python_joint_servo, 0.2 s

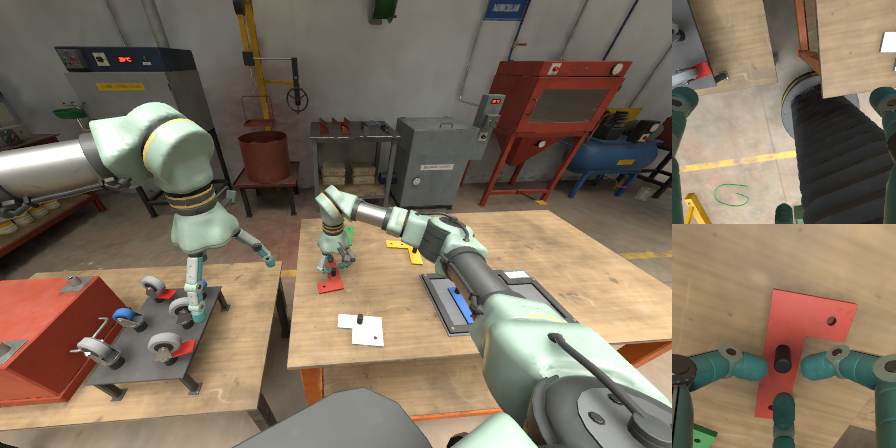R joints 73 36 -72 81 -144 116 124, 571 -240 47, 0 0 -100, 51 86 0, 29, tips 0 -23 132, 20 11 133, -20 11 132. L joints 109 18 -89 99 -109 115 -46, 451 32 262, 0 0 -100, 0 -100 0, 142, tips 0 82 147, 71 -41 147, -71 -41 147. Torso joints 411. Base. Head -24 35. Camera 107 -38 583, 74 -34 -58, -41 -91 0
right.servo_j([1.268, 0.620, -1.262, 1.410, -2.512, 2.031, 2.170])
right.gripper.move(0.029)
right.move_thumb(0.000, -0.023, 0.132)
right.move_index(0.020, 0.011, 0.133)
right.move_middle(-0.020, 0.011, 0.132)
left.servo_j([1.905, 0.319, -1.557, 1.732, -1.905, 2.004, -0.809])
left.gripper.move(0.142)
left.move_thumb(0.000, 0.082, 0.147)
left.move_index(0.071, -0.041, 0.147)
left.move_middle(-0.071, -0.041, 0.147)
torso.move(0.411)
base.move(0.000, 0.000, 0.000)
head.move(-0.427, 0.619)

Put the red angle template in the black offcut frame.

right.servo_j([1.246, 0.616, -1.258, 1.399, -2.517, 2.008, 2.172])
right.gripper.move(0.021)
right.move_thumb(0.000, -0.018, 0.132)
right.move_index(0.016, 0.009, 0.133)
right.move_middle(-0.016, 0.009, 0.132)
left.servo_j([1.905, 0.319, -1.558, 1.730, -1.905, 2.004, -0.810])
